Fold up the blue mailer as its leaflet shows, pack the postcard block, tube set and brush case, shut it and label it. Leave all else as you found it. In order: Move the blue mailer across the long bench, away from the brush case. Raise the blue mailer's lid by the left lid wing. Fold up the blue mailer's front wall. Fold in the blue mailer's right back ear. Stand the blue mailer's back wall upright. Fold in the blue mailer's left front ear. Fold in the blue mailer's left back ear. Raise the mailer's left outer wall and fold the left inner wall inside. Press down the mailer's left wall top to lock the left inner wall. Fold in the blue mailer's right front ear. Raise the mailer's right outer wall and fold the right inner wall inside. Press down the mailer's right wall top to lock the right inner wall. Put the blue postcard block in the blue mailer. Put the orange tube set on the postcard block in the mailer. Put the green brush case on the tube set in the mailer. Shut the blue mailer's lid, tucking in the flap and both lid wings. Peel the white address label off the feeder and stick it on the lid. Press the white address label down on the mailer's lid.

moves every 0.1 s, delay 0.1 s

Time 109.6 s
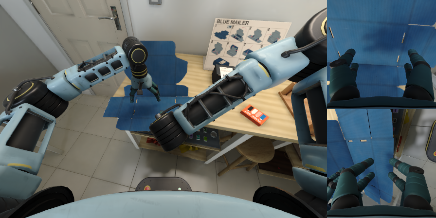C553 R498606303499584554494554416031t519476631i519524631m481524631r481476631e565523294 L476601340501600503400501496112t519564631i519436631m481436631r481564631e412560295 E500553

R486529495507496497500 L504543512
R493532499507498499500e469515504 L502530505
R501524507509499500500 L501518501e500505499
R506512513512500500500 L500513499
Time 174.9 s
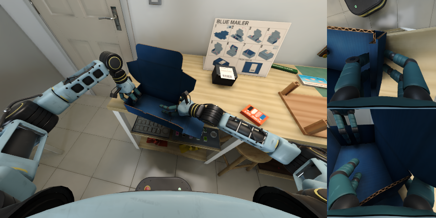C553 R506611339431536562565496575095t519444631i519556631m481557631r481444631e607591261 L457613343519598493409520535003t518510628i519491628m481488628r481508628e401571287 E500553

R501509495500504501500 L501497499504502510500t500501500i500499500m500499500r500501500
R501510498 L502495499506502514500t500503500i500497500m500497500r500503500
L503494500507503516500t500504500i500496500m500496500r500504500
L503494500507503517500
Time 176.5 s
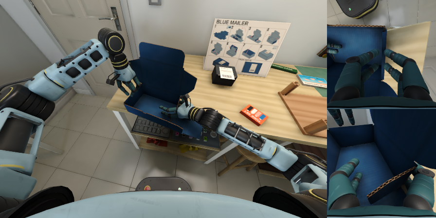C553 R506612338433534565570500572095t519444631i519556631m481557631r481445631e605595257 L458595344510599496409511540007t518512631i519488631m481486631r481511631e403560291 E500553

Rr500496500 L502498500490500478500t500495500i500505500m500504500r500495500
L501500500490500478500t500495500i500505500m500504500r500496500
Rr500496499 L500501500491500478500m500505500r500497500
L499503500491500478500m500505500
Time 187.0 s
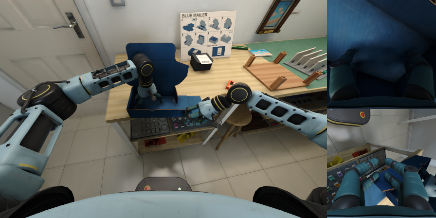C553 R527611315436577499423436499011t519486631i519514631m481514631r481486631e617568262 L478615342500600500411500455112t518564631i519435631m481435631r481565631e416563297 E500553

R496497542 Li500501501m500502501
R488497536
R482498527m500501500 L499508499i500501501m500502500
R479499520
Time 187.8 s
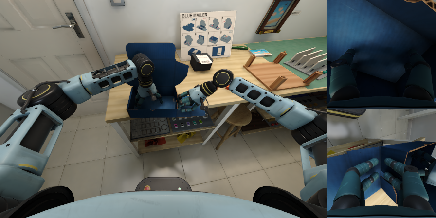C553 R518610333436576498424436499011t519486631i519513631m481513631r481486631e606572277 L478614342500600500411500455112t518565631i519436631m481436630r481565631e416563297 E500553

R470499503
R471500496i500503501 Li500502500
R474500492m500499500 Lt500499500
R482500492i500504501 Lr500498501
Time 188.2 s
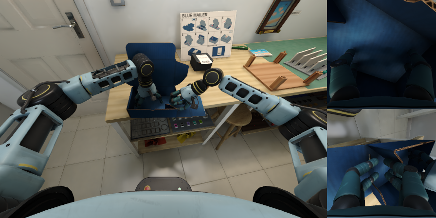C553 R509610334436577499423436499010t519486631i519512630m481515631r481486631e601573283 L478614341500600500411500455112t518564631i519435631m481435631r481564631e416563297 E500553

Ri500504501 Lm500502502
Ri500503501
Lm500503501
Ri500502501 Li500502501m500503501
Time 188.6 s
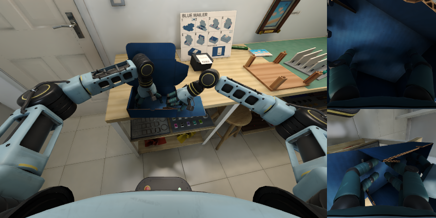C553 R506610332436577499423436499012t519486631i519514631m481514631r481486631e599573284 L478614341499600500411500455112t518564631i519435630m481435631r481564631e416563297 E500553

hold
Ri500501501 Lt501499500i500503502r500498501
Lm500504501
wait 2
Ri500499500
Lt500499501r500497501
R499501501
hold
Ri500500499
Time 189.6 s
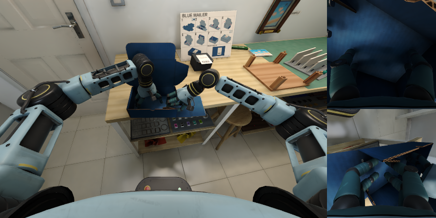C553 R506610332436576499424436499012t519486631i519515632m481514631r481486631e599573284 L478614341500600500411500455112t519564631i519436631m481436631r481564631e416563297 E500553

Ri500500499
hold
Lt499499500
Li500504501
R509500501
R527500503 Lt500499501
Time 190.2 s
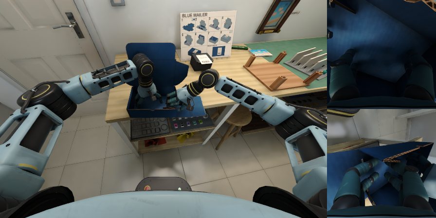C553 R506610332436576499424436499012t519486631i519514631m481514631r481486631e599573284 L478614341500600500411500455112t518564631i519436631m481436631r481564631e416563297 E500553

R542499500e524492480 Lm500504502
R550498494500500501500
R543497490e525497473 Lr500497502
R527498493e513510480
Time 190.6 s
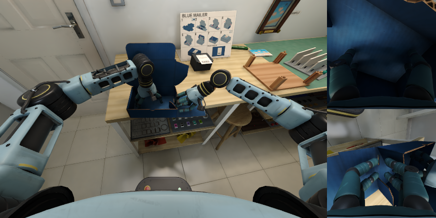C553 R516610332435576499424435499012t519486631i519514631m481514631r481486631e605572278 L478615341500600500411500455112t518565631i519436631m481436631r481564631e416563297 E500553

Re499525489
Re489534494 Le503499501
Re484538495 Li500504502r500496501
Re480540495 L499508499t500498501m500504501
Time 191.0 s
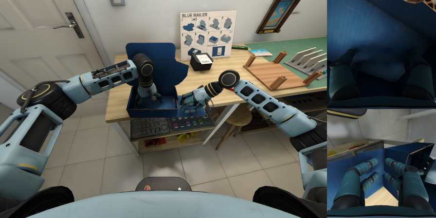C553 R523609331435576499424435499012t519486631i519514631m481514631r481486631e607577273 L478614342499600500411500455112t518565631i519436631m481436631r481565632e416562297 E500553

R501500500t500496500i500503500m500504500r500496500e478540494
R511495495500501502500t500484500i500515500m500516500r500484500e490529487
R524488489500503505500t500473500i500527500m500527500r500473500e507513477 Lt500498500
R530483485501506508500t500477500m500524500r500476500
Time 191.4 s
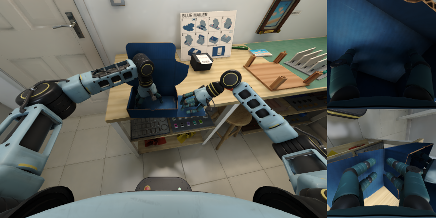C553 R525608330434575499425434499029t519476631i519522631m481522631r481478631e602589271 L478614341500600500411500455112t518564631i519436631m481436631r481564631e416562297 E500553

R529481483501510510500
R524482482502515511500
R519484482502518512500 Lr500496501
R516486482502520512500
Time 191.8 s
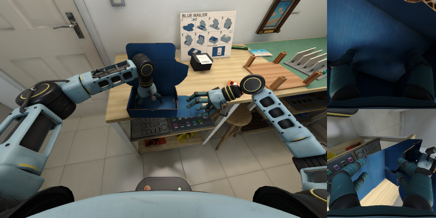C553 R534603325427568507432427505066t519458631i519541631m481541631r481459631e610589259 L478615342500600500411500455112t518564631i519436631m481436631r481564631e416562297 E500553

R514488482502520512500
R515496483503518514500
R517507486505516516500
R522519489507514517500
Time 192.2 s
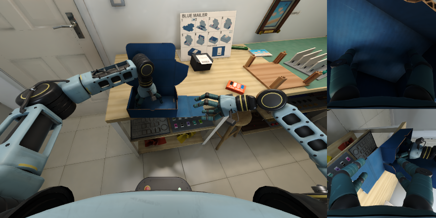C553 R540598320422555529448417518067t519458631i519542631m481542631r481458631e618584241 L478615342500600500411500455112t518564631i519436631m481436631r481564631e416562297 E500553

R526528491508513518500 Lt500498501r500495501
R528534492509512518500
R528537492510512518500
R527539493510511518500
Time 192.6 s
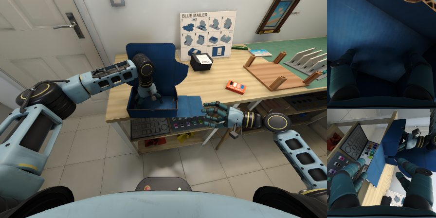C553 R548606317418535545468406515067t519458631i519542631m481542631r481458631e610595221 L478615342500600500411500455112t518564631i519436631m481436631r481564631e416562297 E500553

R525540493510511517500
R519543496508509514500
R512547499505506510500 Li500504501
R504552503503504506500 Lt501497501
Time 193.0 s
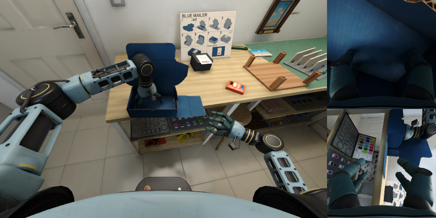C553 R556619315419514557488401508067t519458631i519542631m481542631r481458631e594605209 L478615342500600500411500455112t518564631i519436631m481436631r481564631e416562297 E500553

R500554505 Lr500496502
R497542505e490511511
R497525503 Lr500496502
hold
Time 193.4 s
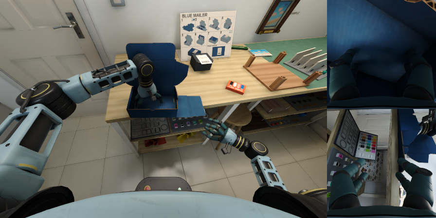C553 R557635316420510559492400506067t519458631i519542631m481542631r481458631e586611211 L478615342500600500411500455112t519564631i519436631m481436631r481564631e416562297 E500553

hold
hold
Lt500497502i500504502m500504502
R498500505
R494500515 Lt500497501
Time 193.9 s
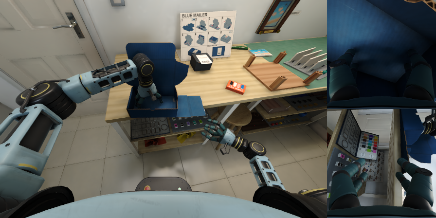C553 R557636316420510559492401506067t519458631i519542631m481542631r481458631e587611212 L478614342499600500411500455112t519564631i519436631m481436631r481564631e416562297 E500553

R489500526
R486500533 Lt500498500r500497501
R486498532
R490493525
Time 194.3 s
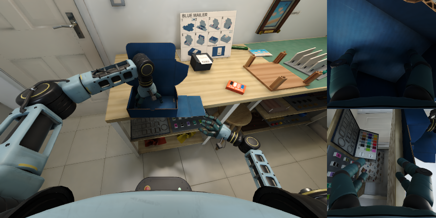C553 R553636324420510559492401506067t519458631i519542631m481542631r481458631e586613218 L478614342500600500411500455112t519564631i519436631m481436631r481564631e416562297 E500553

R494487516
R498478508 Lt499498501
R499469503
R499461501499500499500
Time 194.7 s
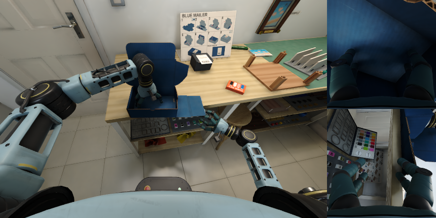C553 R551632330420511559492401506067t519458631i519542631m481542631r481458631e587614223 L478614342500600500411500455112t518564631i519436631m481436631r481564631e416562297 E500553

R496455500498500497500e522486496 Lm500504501
R491452499495500494500
R485452497493500490500 Lt500497501
R478455496491500487500i500501500
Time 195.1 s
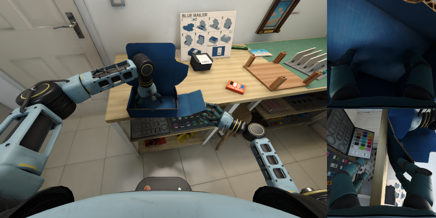C553 R550617330421516559487401510066t519458631i519541631m481542631r481458631e593610222 L478614342500600500411500455112t518564631i519436631m481436631r481564631e416562297 E500553

R473460495489500485500i500503500 Li500504501m500504501
R467467494488499484500
R464473493487500484500 Lr500497501
R463478492487500483500
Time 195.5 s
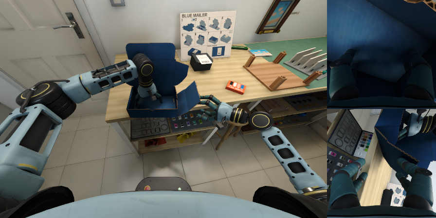C553 R541605328425537555470407521067t519458631i519541631m481542631r481458631e607599227 L478615342500600500411500455112t518564631i519436631m481436631r481564631e416562297 E500553

R464483491488501484500i500503501
R466487492489501485500
R467491494491501487500 Lt501497500
R469495496494500491500 Lt501497501
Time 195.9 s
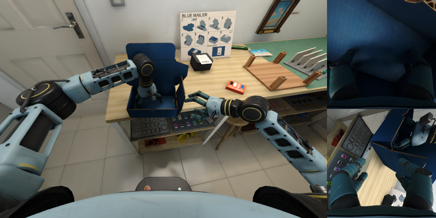C553 R529600325433557549454418534070t519458631i519544632m481542631r481458631e613592241 L478615342500600500411500455112t518564631i519436631m481436631r481564631e416562297 E500553

R469498498496500494500i500499500
R470500498
R470500499498500497500 Lt500497501
R471501499498499497500 Li500504502
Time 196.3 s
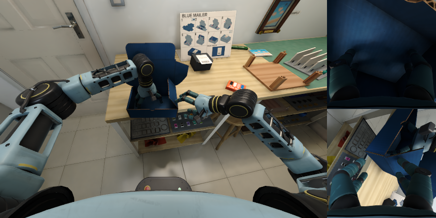C553 R520599324438563546449423538067t519458631i519542632m481542631r481458631e608595253 L478615342500600500411500455112t519564631i519436631m481436631r481564631e416562297 E500553

R473501500497499496500
R474501501497499496500i500501500
R478501502497500496500i500500499
R484501504498500496500
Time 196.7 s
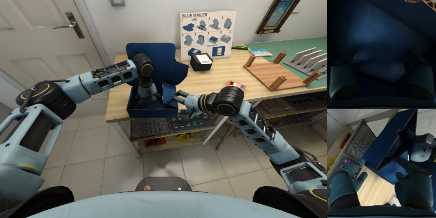C553 R511599324440567544446426540069t519458631i519543631m481542631r481458631e601598262 L478615342500600500411500455112t519564631i519436631m481436631r481564631e416562297 E500553

R491501505497500496500
R496501507497500496500 Lm500503502
R498502507496500496500
R498502506495500493500i500499501
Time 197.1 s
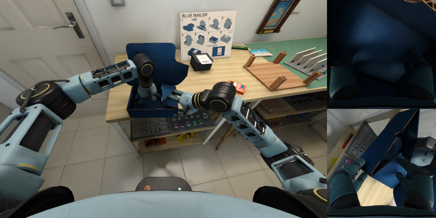C553 R508600326443571542443429542069t519458631i519543630m481542631r481458631e596598267 L478615342500600500411500455112t519564631i519436631m481436631r481564631e416562297 E500553

R497503505494500491500
R496503504493500489500
R496503504492501489500 Lt499498501m500504501
R496503503492501489500
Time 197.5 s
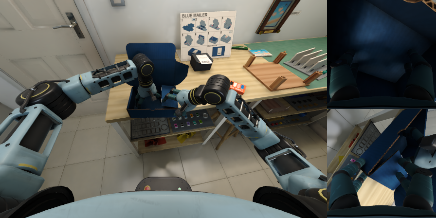C553 R508601327450579536436438546068t519458631i519542631m481542631r481458631e592597273 L478615342500600500411500455112t519564631i519436631m481436631r481564631e416562297 E500553

R496504503492500489500i500499500
R496504503492500488500
R497504503493500489500
R498502502495500493500
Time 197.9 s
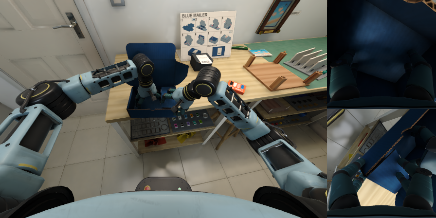C553 R507602328461587529430451551068t519458631i519542631m481542631r481458631e586594280 L478614342500600500411500455112t518564631i519436631m481436631r481564631e416562297 E500553

Lt500497501
Rt500501500
hold
hold
R501503500498500498500i500498500m500498500r500502500
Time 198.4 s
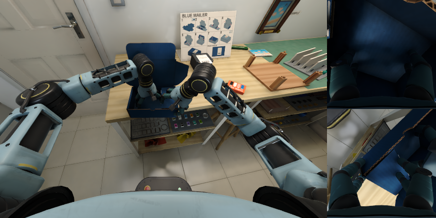C553 R507602328464590526428456553067t519458631i519542631m481542631r481458631e584592283 L478614342500600500411500455112t518564631i519436631m481436631r481564631e416562297 E500553

R502505499497500496500t500512499i500481498m500481498r500519498
R503507498496500494500t500524496i500464492m500464492r500536492 Lt501498501i500505501
R503508498496500494500t500523496i500466491m500463491r500534491
R502507499496500494500t500518496i500478493m500475493r500528492
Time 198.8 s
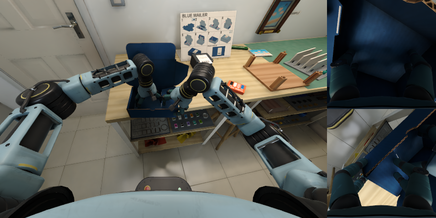C553 R507604327468592524426460554043t519466630i519526630m481531630r481468631e583592284 L478614342500600500411500455112t518564631i519436631m481436631r481564631e416562297 E500553

R501507500496500494500t500511498i500493498m500487497r500518495e499492506
R502506501495496493500t499500500i500506503m500501500r500503500e501485510 Lt500497501
R503506501494491491500t500493501i500513504m500507501r500493501e503479513
R505506502493487489500t500490501i500514503m500509501r500490501e503476514
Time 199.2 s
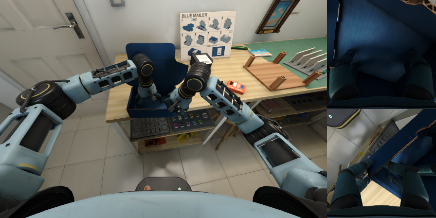C553 R509606327474595519423468555014t519477629i519507624m481520628r481477629e583589286 L478615342499600500411500455112t519564631i519436631m481436631r481564631e416562297 E500553

R507506503493485488500t500490501i500512502m500509501r500489501e501475514 Li500505502
R508504502493485488500t500493501i500516503m500510502e499473514
R507504502493485489500t500501501i500510503m500505502r500499501e497473514
R505504505495486490500e496473513 Lm500505502
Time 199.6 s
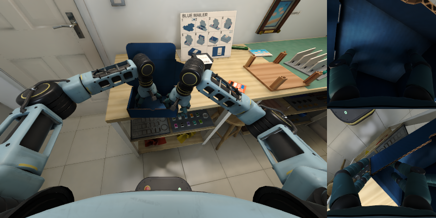C553 R511607327484598509412482543041t519465630i519523628m481533630r481467630e583581291 L478615342499600500411500455112t519564631i519436631m481436631r481564631e416562297 E500553

R502504508496486491500m500498501e493474513
R501504511497486491500m500495500e491475512
R500504512497486491500m500494500r500501500e489477511 Li500505503
R500504512498486492500m500493500e487481510
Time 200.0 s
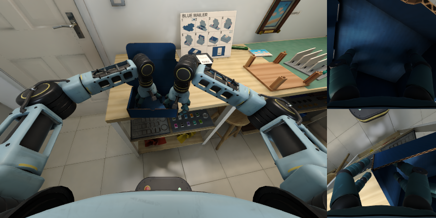C553 R512608329494600502404494529045t519468631i519529630m481536631r481468631e581573295 L478614342499600500411500455112t519564631i519436631m481436631r481564631e416562297 E500553

R500504512498487492500t500505500i500497501m500499500r500505500
R498504510498488491500m500501500e484487508 Li500505502
R497504508499490490500r500505500e481484509
R496504507499491490500t500504499i500492498m500490498r500508498e481484508 Lr500498501
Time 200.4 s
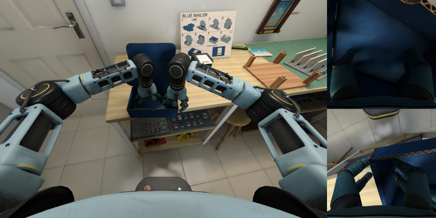C553 R512609332502600500401502515041t519471631i519528631m481534631r481470631e577567298 L478615342500600500411500455112t519564631i519436632m481436631r481564631e416562297 E500553

R495504506500492490500i500492498e482482507
R495505506500492490500t500505499i500490498m500488498r500507498e479484507 Li500505501
R496505506500493491500i500492499r500505500e482487505
R498503504500495496500t500504500i500493499m500494500r500504500
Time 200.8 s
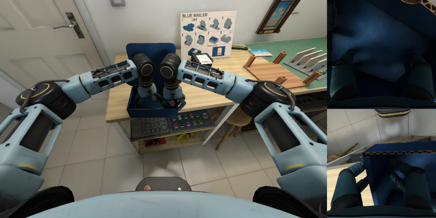C553 R511611334513599499401513505032t519476630i519524630m481527630r481477630e570562300 L478615342500600500411500455112t519564631i519436632m481436631r481564631e416562297 E500553

R501502502500497503500t500505500i500493499m500494500r500507499
R503501501500498507500t500506499i500493499m500494500r500510498 Lt500498500
R504501501500499510500t500507499i500491498m500493499r500511497
R505502501500500510500t500506498i500489497m500492498r500512497 Lm500505501
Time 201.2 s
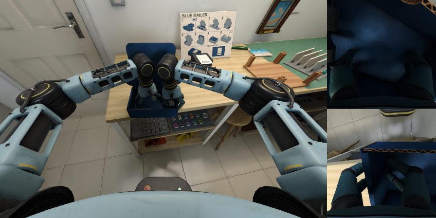C553 R510611335516599500401516499025t519479630i519520630m481521630r481479630e570560301 L478614342500600500411500455112t519564631i519436631m481436631r481564631e416562297 E500553

R505502501500500511500t499506498i500487496m500490497r500512496
R505502501500500512500t499506498i500486495m500489496r500512496
R505502501500500513500t500506498i500484494m500488495r500512495 Lt499498501
R505502501500500514500i500483494m500486495r500513496
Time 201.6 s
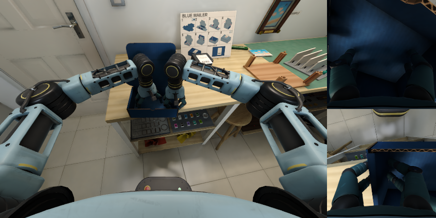C553 R511611335504600500400504499021t518482629i519520630m481520630r481483629e576562299 L478615342500600500411500455112t519564631i519436631m481436631r481564631e416562297 E500553

R505502501500500515500t500506498i500481492m500485494r500513495
R505501500500500515500i500480492m500484494r500513496 Lt500498501
R505501500499500514500t500505499i500481492m500485494r500513496
R504501500499500510500t500505499i500482492m500486494r500513495 Lm500504502
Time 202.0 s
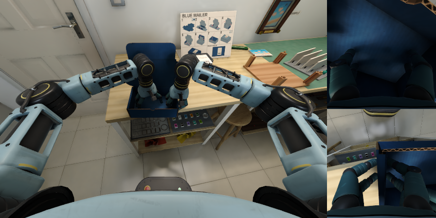C553 R512612335488599500401488499014t519486628i519516629m481516629r481486628e584565296 L478614342500600500411500455112t518564631i519436631m481436631r481564631e416562297 E500553

Rt500505498m500487494r500512495
R501500500500500503500t500504498i500486493r500512495
R500500500t500505499i500486493m500489495r500512495
Rt500505498i500485492m500488494r500513494
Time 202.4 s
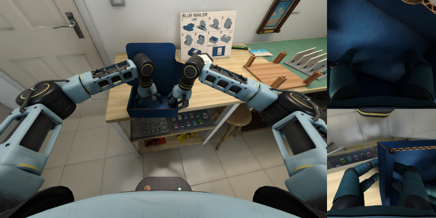C553 R513612335480598500402480499005t519489627i519510628m481511627r481490627e587566293 L478614342500600500411500455112t518564631i519436631m481436631r481564631e416562297 E500553

Ri500484491m500487493r500514493 Lt500498501
R499499500500499497500t500503499i500491496m500493497r500507497
R499497501500499491500t500499500i500501500m500501500r500499500
R498495501500499486500t500497500i500502500m500502500r500498500
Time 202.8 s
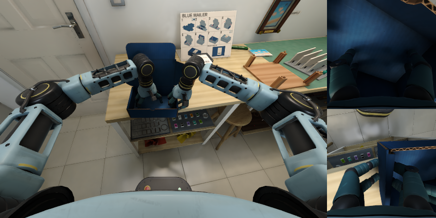C553 R513612335481598500402481499005t519489627i519511628m481511627r481490627e587566293 L478614341500600500411500455112t518564631i519436631m481436631r481564631e416562297 E500553

R497494501500500483500t500497500i500502500m500503500r500498500
R497494500500500482500i500501500 Lr500497501
R497494500500500482500m500501500
R498491500501500485500
